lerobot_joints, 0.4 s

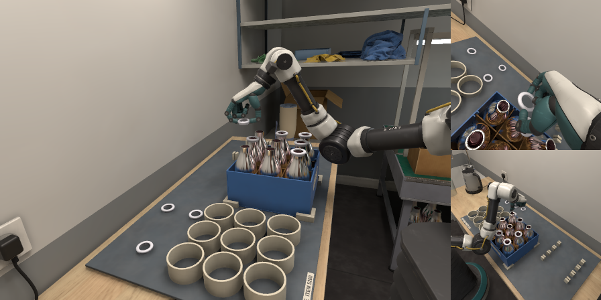R joints 55 41 98 51 -111 12, 529 -410 1170, 0 14 -99, 100 3 0, 20, tips 16 23 106, 17 72 107, 6 43 72, -10 41 64, -21 40 58. Torso joints 352. Base. Camera 408 422 1409, 20 -91 -36, -98 -20 -5
{"j1.pos": 54.7, "j2.pos": 41.3, "j3.pos": 98.2, "j4.pos": 51.0, "j5.pos": -110.5, "j6.pos": 12.2, "grip.pos": 21, "thumb_x.pos": 16.3, "thumb_y.pos": 22.5, "thumb_z.pos": 105.9, "index_x.pos": 16.7, "index_y.pos": 71.9, "index_z.pos": 106.9, "middle_x.pos": 6.5, "middle_y.pos": 43.1, "middle_z.pos": 72.5, "ring_x.pos": -9.7, "ring_y.pos": 40.7, "ring_z.pos": 64.4, "little_x.pos": -21.0, "little_y.pos": 39.5, "little_z.pos": 58.2, "t1.pos": 351.9, "forward.pos": 0.0, "left.pos": 0.0, "turn_left.pos": 0.0}

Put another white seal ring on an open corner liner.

{"j1.pos": 48.8, "j2.pos": 41.3, "j3.pos": 103.4, "j4.pos": 53.0, "j5.pos": -108.2, "j6.pos": 15.0, "grip.pos": 20, "thumb_x.pos": 17.3, "thumb_y.pos": 22.5, "thumb_z.pos": 105.9, "index_x.pos": 16.6, "index_y.pos": 71.9, "index_z.pos": 106.7, "middle_x.pos": 6.5, "middle_y.pos": 43.5, "middle_z.pos": 72.0, "ring_x.pos": -9.7, "ring_y.pos": 40.7, "ring_z.pos": 64.0, "little_x.pos": -21.1, "little_y.pos": 39.5, "little_z.pos": 57.9, "t1.pos": 352.0, "forward.pos": 0.0, "left.pos": -0.2, "turn_left.pos": 0.0}
